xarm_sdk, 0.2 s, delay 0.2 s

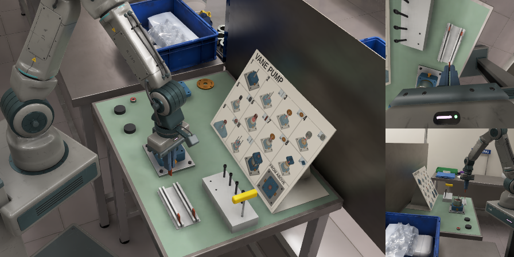R 236 -341 143, 0 1 -100, -100 5 0, 3. Base. Camera -439 -954 1047, 60 47 -65, 63 -78 1
arm.set_servo_cartesian([235.8, -341.2, 142.7, -179.8, 0.4, -93.0])
arm.set_gripper_position(21)
base.move(0.0, 0.0, 0.0)

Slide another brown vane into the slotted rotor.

arm.set_servo_cartesian([301.7, -264.7, 143.5, -179.9, 0.1, -68.5])
arm.set_gripper_position(0)
